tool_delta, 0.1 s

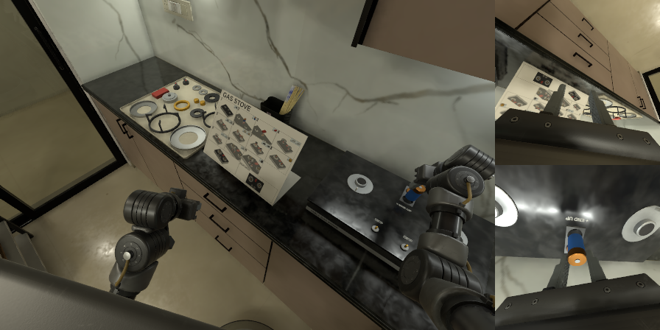R 565 609 426, 11 94 33, -94 0 33, 32. L -171 582 346, 14 83 55, -97 0 24, 44. Base. Camera 770, 0 76 65, 100 0 0

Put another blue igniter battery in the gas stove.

R501500501500501500493 L500500500 B500500500
